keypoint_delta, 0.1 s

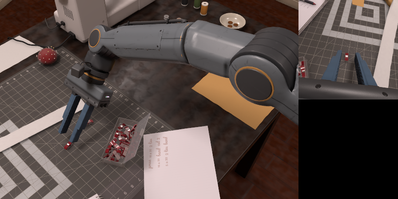R -219 734 490, -42 75 -51, -77 1 64, 35. Camera 1682, 0 77 64, 100 0 0

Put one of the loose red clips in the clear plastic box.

R495514491500500500500501500
